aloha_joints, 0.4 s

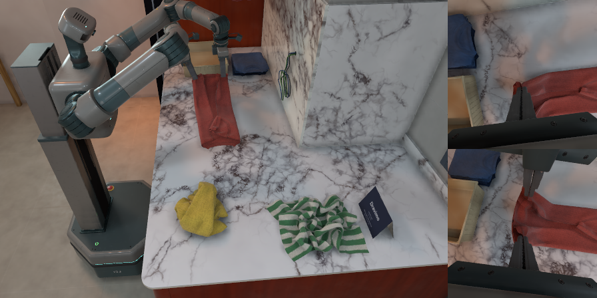R joints 122 -8 -99 96 -79 70 -81, 498 223 135, 30 14 -94, 8 -99 -12, 2. L joints 116 36 -105 93 105 -93 -121, 640 234 135, 5 10 -99, 8 -99 -10, 2. Torso joints 598. Base. Camera 538 -1262 959, 5 75 -66, 100 -7 -1
[2.024, 0.621, -1.832, 1.630, 1.829, -1.619, -2.109, 0.02, 2.126, -0.142, -1.723, 1.668, -1.371, 1.227, -1.407, 0.02, 0.598, 0.000, 0.000, 0.000]

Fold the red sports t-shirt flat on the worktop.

[2.077, 0.448, -1.817, 1.542, 1.868, -1.671, -2.037, 0.00, 2.170, 0.066, -1.685, 1.845, -1.377, 1.211, -1.402, 0.00, 0.598, 0.000, 0.000, 0.000]
